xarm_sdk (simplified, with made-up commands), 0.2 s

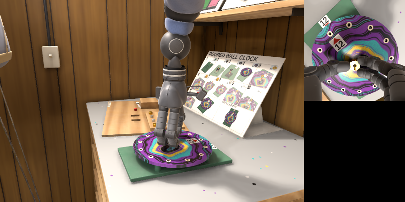R 622 -239 50, 0 1 -100, -64 -77 -1, 14, tips 0 -20 158, 15 16 160, -15 17 160. Camera 385 -804 337, 29 92 -27, 95 -30 0
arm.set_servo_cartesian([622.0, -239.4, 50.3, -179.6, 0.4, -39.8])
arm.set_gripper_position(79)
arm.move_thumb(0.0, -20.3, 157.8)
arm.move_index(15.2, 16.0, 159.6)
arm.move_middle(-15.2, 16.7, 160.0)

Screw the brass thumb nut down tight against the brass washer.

arm.set_servo_cartesian([621.1, -239.7, 49.9, -179.6, 0.4, -62.8])
arm.set_gripper_position(0)
arm.move_thumb(0.0, -15.3, 155.8)
arm.move_index(15.2, 12.8, 157.8)
arm.move_middle(-15.2, 12.1, 157.4)
